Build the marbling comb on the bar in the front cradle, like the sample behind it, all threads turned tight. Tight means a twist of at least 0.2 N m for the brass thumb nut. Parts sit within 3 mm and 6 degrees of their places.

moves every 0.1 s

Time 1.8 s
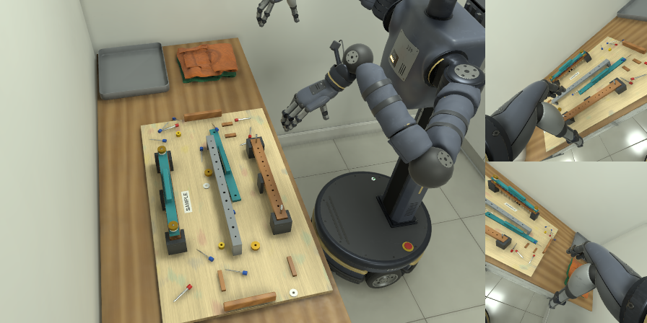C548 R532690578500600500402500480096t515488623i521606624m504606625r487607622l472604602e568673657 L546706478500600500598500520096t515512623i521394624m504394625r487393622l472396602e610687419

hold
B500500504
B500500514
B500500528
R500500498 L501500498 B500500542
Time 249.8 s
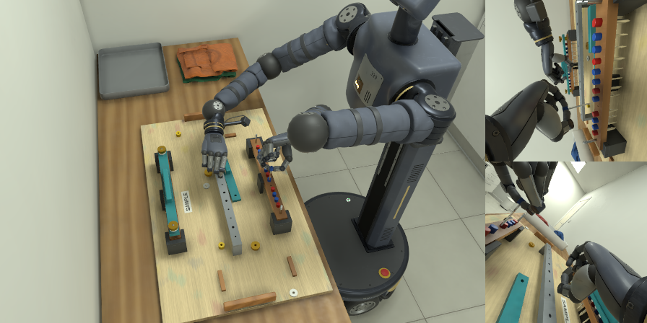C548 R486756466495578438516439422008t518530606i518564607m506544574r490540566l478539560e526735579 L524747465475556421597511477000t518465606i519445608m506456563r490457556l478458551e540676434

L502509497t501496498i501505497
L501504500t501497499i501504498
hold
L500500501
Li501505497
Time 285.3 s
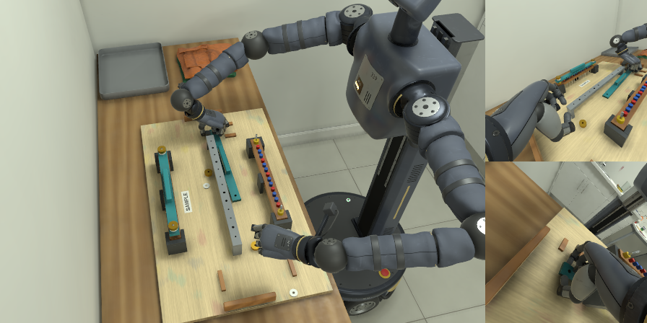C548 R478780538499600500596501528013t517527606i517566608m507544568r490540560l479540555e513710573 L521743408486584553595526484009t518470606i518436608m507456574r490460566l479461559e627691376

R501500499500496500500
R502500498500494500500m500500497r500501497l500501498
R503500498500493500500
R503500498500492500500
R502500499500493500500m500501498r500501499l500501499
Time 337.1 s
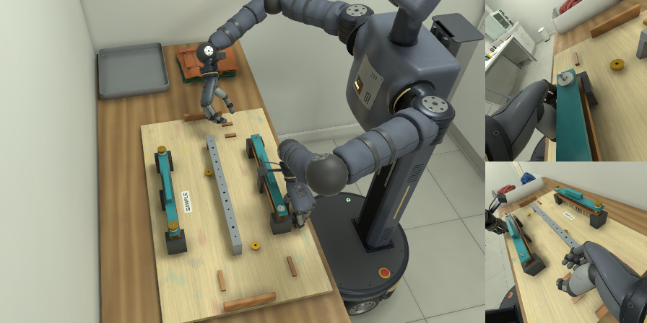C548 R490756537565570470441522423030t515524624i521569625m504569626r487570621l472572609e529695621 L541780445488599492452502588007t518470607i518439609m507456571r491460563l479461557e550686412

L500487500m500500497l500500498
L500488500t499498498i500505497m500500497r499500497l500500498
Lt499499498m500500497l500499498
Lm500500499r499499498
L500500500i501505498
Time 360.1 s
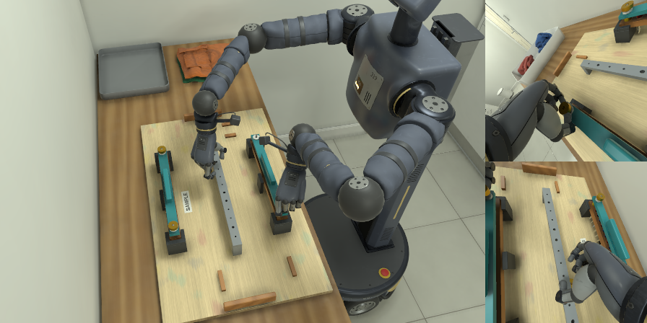C548 R485759481533592521461534415027t516518608i516577609m506543575r490540566l479539559e510699565 L532758440500600498529502596010t518471606i518436607m507455563r490457556l478458551e566685395

R475515514486475505500t501504499i501497499m500500501l500500501
R475516514486475504500t500501500i500499500m500500501
R475517514487474504500t500502499i500497499m500500499r500500499l500500499
R476518513487476505500t500500499i500498500m500500499r501500500l500500499
R478519512488478505500i500498499
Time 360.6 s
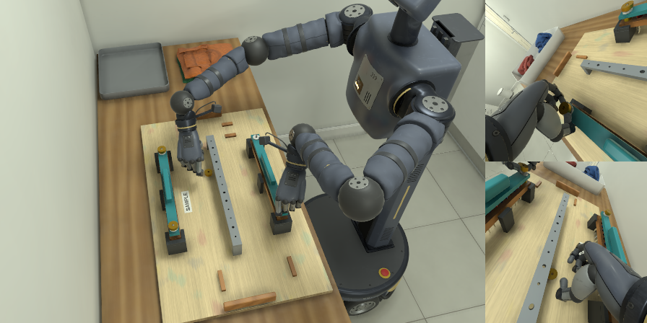C548 R470769488518598507507506400020t517522606i517571607m506543573r490540566l478539559e513710563 L532758440500600498529502596010t518471606i518436607m507455563r490457556l478458551e566685395

R484517509492484504500t500504499i501494498m500500498r500501498l501500498
R492511504496491502500t500501500i500498500m500500501r499500500l501500500
R497505502498496501500t500504500i500497500m500500499r500500498l500500499
R499502501t500499501i499503502m500500502r500500501l500500501
Rl500500501
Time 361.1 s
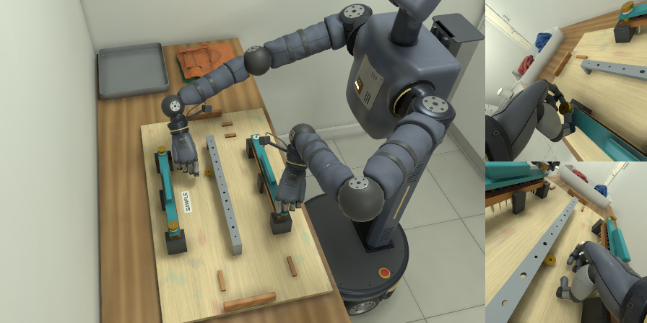C548 R465775491514599501523497403016t517525606i517568607m506543573r490540565l479539558e514712554 L532758440500600498529502596010t518471606i518436607m507455563r490457556l478458551e566685395

hold
hold
Rt500499500
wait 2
R509504499501500500500
R520508498e499508528
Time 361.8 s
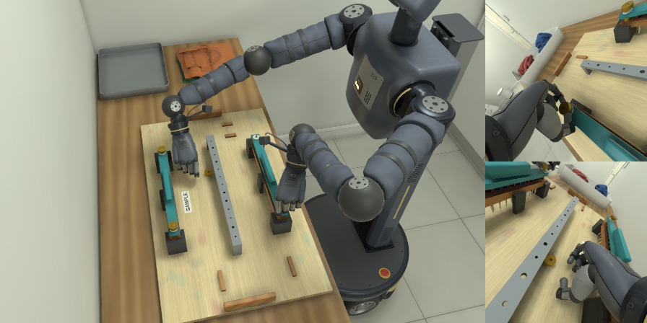C548 R467775490514599502523498403019t517523606i517570608m506543574r490540566l479539559e514713556 L532758440500600498529502596010t518471606i518436607m507455563r490457556l478458551e566685395

R524510498
R521509499500500500500
R513509499
R506509499
hold
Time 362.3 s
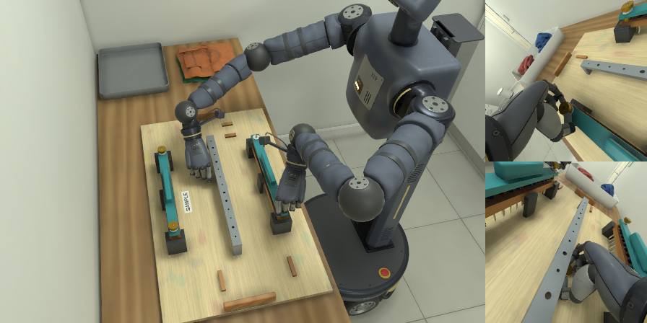C548 R475780490514599502523499403019t517523606i517570608m506543574r490540566l479539559e515717565 L532758440500600498529502596010t518471606i518436607m507455563r490457556l478458551e566685395

R500501500
hold
hold
R500501500t501505500i501495500
hold
Ri501495500
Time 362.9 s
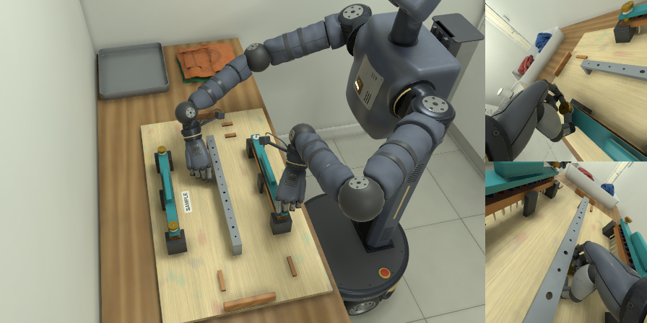C548 R475781490514599502523499403014t517526606i518567608m506543574r490540566l479539559e515717565 L532758440500600497529502596010t518471606i518436607m507455563r490457556l478458551e566685395

Ri500495500
Rt500502500i500495499
Rt500499500i500499499
Rt500501499i501498498m500500499
Rt500503499i501495498m500500497r500500497l500500498
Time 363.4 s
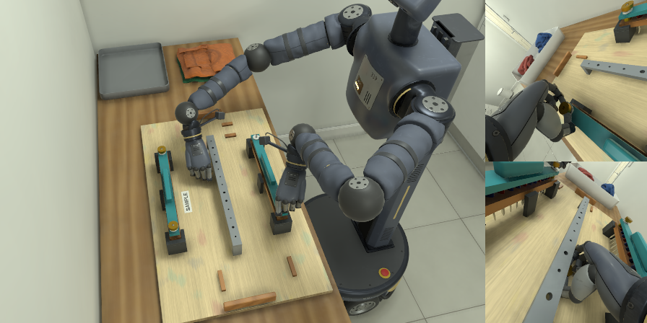C548 R475781490514599502523499403013t517527606i518565608m506543574r490540566l479539559e515717565 L532758440500600498529502596010t518471606i518436607m507455563r490457556l478458551e566685395

Rt500505498i501493497l501500497
Rm500500497r500500497
Rt500506498i501493497m500500497r500500497l501501497
Rm500500497r500500497
Rm500500497l500500498
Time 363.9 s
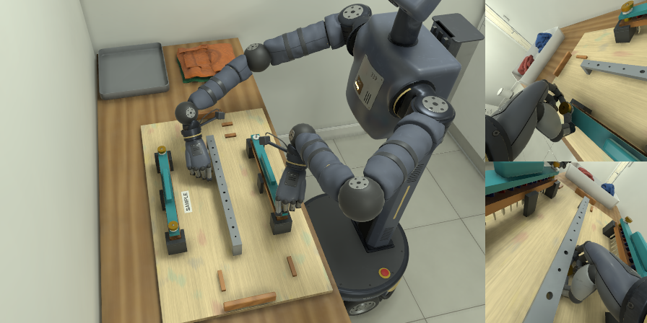C548 R475781490514599502523499403010t517529606i518564607m506543569r490540561l479540555e515717565 L532758440500600498529502596010t518471606i518436607m507455563r490457556l478458551e566685395

Rm500500497r500500497l500500498
hold
Ri501492497m500500497r500501497l500501498
hold
hold
Rm500501498r500501499l500501499
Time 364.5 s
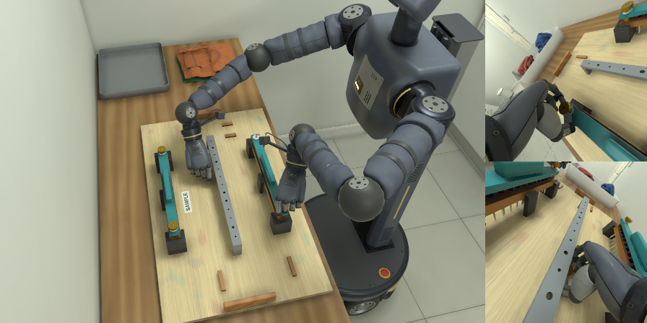C548 R475781490514599502523499403010t518529606i518564608m506544565r490541557l478541552e515717565 L532758440500600498529502596010t518471606i518436607m507455563r490457556l478458551e566685395

R500498500
R500495500
R498489502m500501499r499501499l500501499
R497485504
R497483504
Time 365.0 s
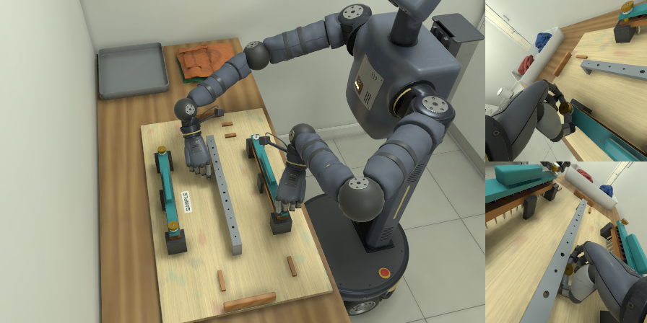C548 R475777491514599502523499403011t517529606i518564608m506545563r490542556l478542551e514715567 L532758440500600498529502596010t518471606i518436607m507455563r490457556l478458551e566685395

R498484502
R499488500
hold
hold
hold
hold
